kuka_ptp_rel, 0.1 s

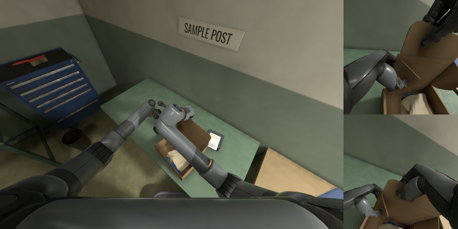R joints 14 3 -43 103 -34 -104 92, 519 -67 312, 23 3 -97, 60 -79 11, 0, tips 17 38 123, 24 51 124, 6 53 124, -13 54 121. L joints 33 17 -32 66 91 -65 -13, 526 -36 200, -59 -55 -59, -70 71 3, 31, tips 16 -25 123, 26 -70 124, 6 -73 124, -15 -72 121. Torso joints 888. Base. Head 0 52. Camera 125 0 835, 61 0 -79, 0 -100 0

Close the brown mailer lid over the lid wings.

R: GRIP(0.3)
L: PTP_REL {A1 -0.07, A2 -0.05, A3 -0.06, A4 0.11, A5 -0.08, A6 0.09, A7 0.08}
L: GRIP(13.4)
L: SET_thumb({thumb_x 0.1, thumb_y -1.9, thumb_z -0.3})
L: SET_middle({middle_x 0.0, middle_y 1.0, middle_z 0.0})
